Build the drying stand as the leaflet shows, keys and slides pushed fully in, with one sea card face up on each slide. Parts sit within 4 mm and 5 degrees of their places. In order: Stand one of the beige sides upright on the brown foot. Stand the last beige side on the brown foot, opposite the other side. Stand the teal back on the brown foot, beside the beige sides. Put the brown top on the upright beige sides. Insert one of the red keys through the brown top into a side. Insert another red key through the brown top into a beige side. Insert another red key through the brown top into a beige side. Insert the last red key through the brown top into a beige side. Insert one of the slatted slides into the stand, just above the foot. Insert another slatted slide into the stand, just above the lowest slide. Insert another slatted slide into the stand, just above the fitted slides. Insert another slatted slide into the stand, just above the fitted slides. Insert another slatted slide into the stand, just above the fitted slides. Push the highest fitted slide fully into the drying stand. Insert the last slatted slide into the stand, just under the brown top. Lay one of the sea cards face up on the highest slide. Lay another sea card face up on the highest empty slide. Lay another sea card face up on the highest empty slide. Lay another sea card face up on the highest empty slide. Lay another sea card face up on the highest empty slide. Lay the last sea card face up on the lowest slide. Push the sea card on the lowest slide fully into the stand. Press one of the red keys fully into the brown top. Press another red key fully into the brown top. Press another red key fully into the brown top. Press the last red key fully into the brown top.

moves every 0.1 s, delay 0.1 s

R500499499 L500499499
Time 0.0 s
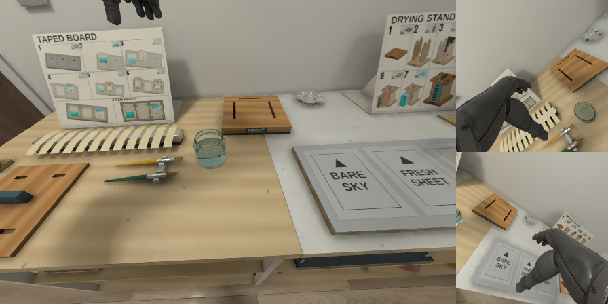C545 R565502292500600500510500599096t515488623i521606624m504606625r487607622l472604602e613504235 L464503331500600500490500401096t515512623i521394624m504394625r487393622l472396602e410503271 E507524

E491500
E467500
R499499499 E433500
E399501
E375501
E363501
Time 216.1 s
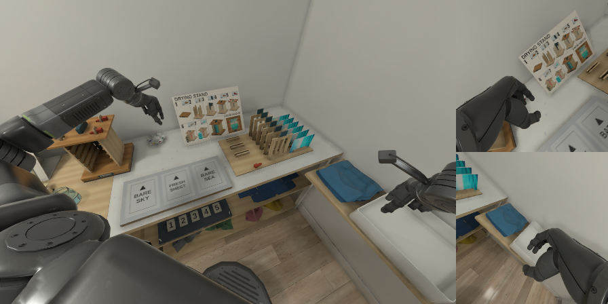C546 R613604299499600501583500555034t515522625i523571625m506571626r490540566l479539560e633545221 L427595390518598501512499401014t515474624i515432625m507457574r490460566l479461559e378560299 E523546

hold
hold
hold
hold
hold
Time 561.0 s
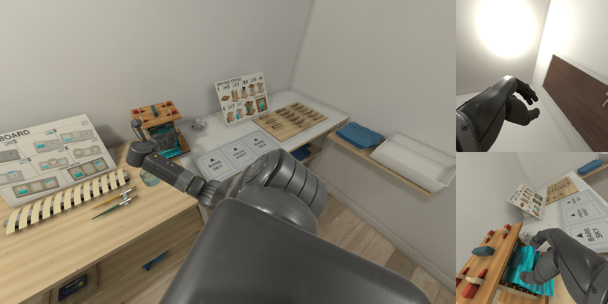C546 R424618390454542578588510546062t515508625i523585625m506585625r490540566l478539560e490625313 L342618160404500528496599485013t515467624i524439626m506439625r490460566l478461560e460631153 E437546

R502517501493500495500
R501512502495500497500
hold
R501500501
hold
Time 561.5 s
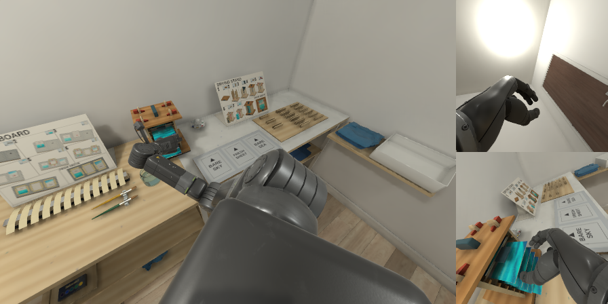C546 R426625389457551574589509545062t515508625i523585625m506585625r490540566l478539560e491625312 L342618160404500527496599485013t515467624i524439626m506439625r490460566l478461560e460631152 E437546

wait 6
R502499501
hold
hold
hold
R496499506
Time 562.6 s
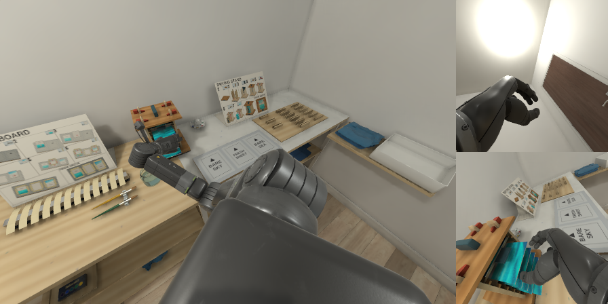C546 R426624390457551574589510545062t515508625i523585625m506585625r490540566l478539560e491625312 L342618160404500527496599485013t515467624i524439626m506439625r490460566l478461560e460631152 E437546

R491499513500500499500
R488499519
R488500520
R488499521
R488499520
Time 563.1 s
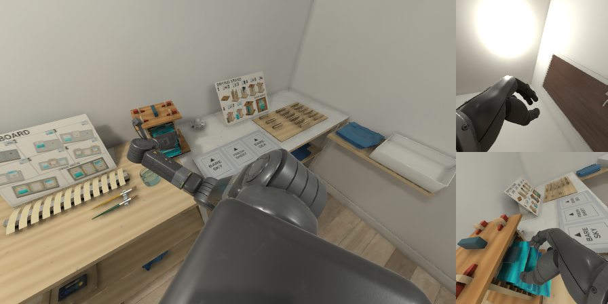C546 R422624396457552574589509545062t515508625i523585625m506585625r490540566l478539560e486622315 L342618160404500527496599485013t515467624i524439626m506439625r490460566l478461560e460631152 E437546

R489499519
R491500515
R496500509
R500499501
R506499491
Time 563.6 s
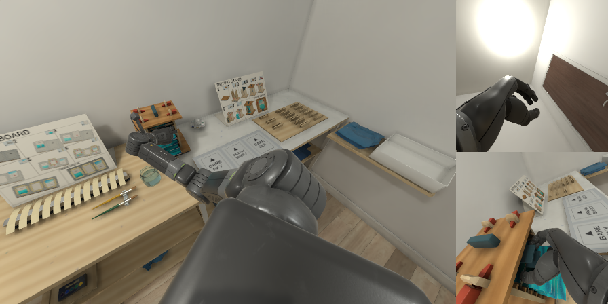C547 R417624404457552574589509545062t515508625i523585625m506585625r490540566l478539560e480616319 L342618160404500527496599485013t515467624i524439626m506439625r490460566l478461560e460631152 E437546

R512499481e514512493
R518500471e520518488
R521501466e522521484
R517508472
R510514484
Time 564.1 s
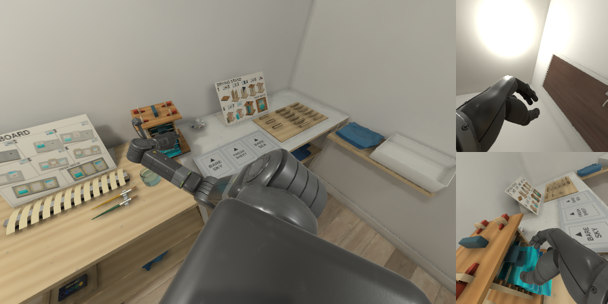C547 R424625392457552574589509546062t515508625i523585625m506585625r490540566l478539560e489625313 L342618160404500528496599485013t515467624i524439626m506439625r490460566l478461560e460631152 E437546

R502518497
R496518507
R492511516
R489503521
R487499524
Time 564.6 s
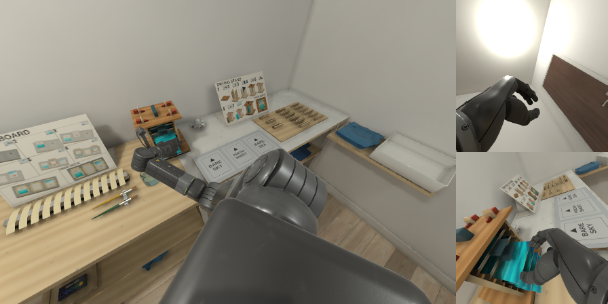C546 R423632392457552574589509545062t515508625i523585625m506585625r490540566l478539560e489625312 L342618160404500527496599485013t515467624i524439626m506439625r490460566l478461560e460631152 E437546

R488499524
R489499521
R491499518
R495500511
R500500502
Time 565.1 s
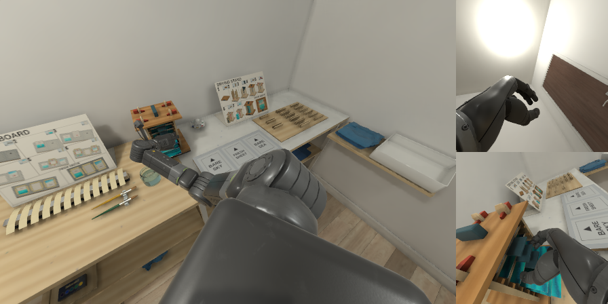C547 R417632404457552574589509545062t515508625i523585625m506585625r490540566l478539560e481617318 L342618160404500527496599485013t515467624i524439626m506439625r490460566l478461560e460631152 E437546

R506499491
R511499481
R517500471e521519487
R520501466
R517507472
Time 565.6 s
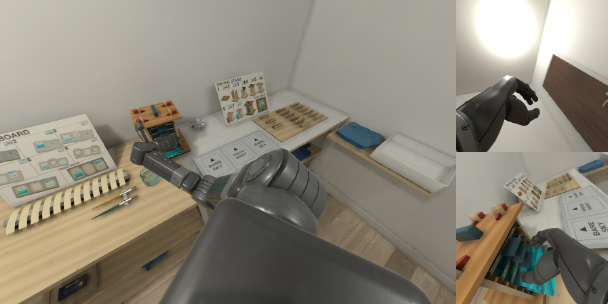C547 R421632397457552574589509546062t515508625i523585625m506585625r490540566l478539560e486622315 L342618160404500527496599485013t515467624i524439626m506439625r490460566l478461560e460631152 E437546

R510514483
R502518497
R496518507
R492511516
R489504521
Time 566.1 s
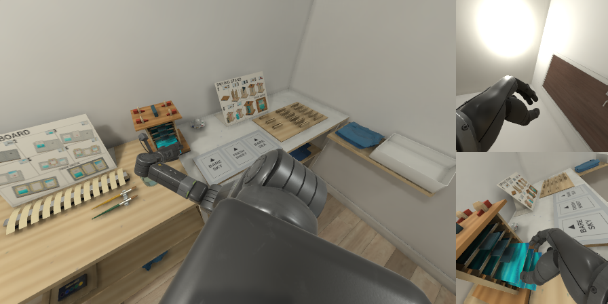C546 R424640391457552574589509545062t515508625i523585625m506585625r490540566l478539560e490626311 L342618160404500527496599485013t515467624i524439626m506439625r490460566l478461560e460631152 E437546

R488499524
R488499524
R489499522
R491499518
R496499511
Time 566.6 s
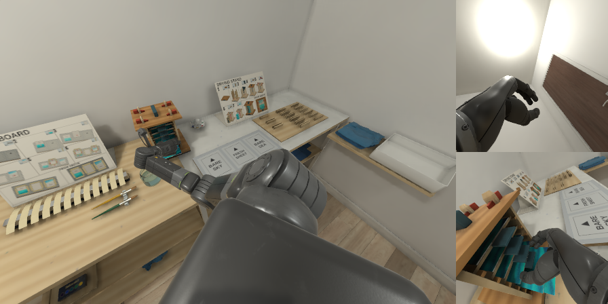C547 R418640401457552574589509545062t515508625i523585625m506585625r490540566l478539560e484620316 L342618160404500527496599485013t515467624i524439626m506439625r490460566l478461560e460631152 E437546

R500499503
R506500491
R512499481
R518499470
R521500465e526521482
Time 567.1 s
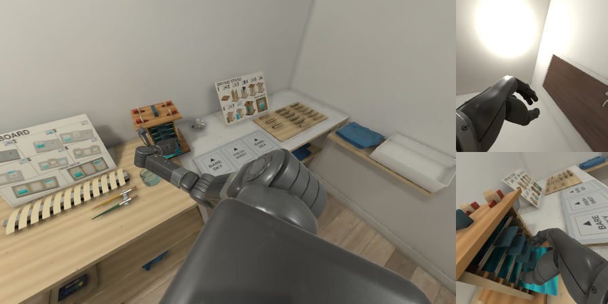C547 R419640400457552574589509546062t515508625i523585625m506585625r490540566l478539560e485620316 L342618160404500527496599485013t515467624i524439626m506439625r490460566l478461560e460631152 E437546

R516508471
R509515483
R500519496
R495518506
R491510516
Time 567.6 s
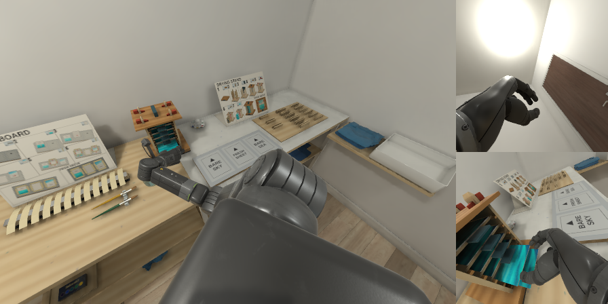C546 R424646389457552574589509545062t515508625i523585625m506585625r490540566l478539560e492627310 L342619160404500527496599485013t515467624i524439626m506439625r490460566l478461560e460631153 E437546

R489504522
R488499525
R489499524
R490499522
R491499518
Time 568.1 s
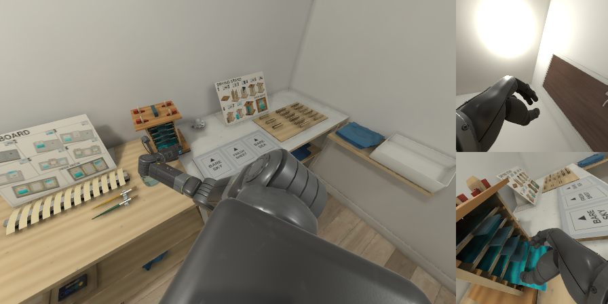C547 R419648400457552574589509545062t515508625i523585625m506585625r490540566l478539560e483620316 L342619160404500527496599485013t515467624i524439626m506439625r490460566l478461560e460631152 E437546

R495499511
hold
hold
hold
R506499491
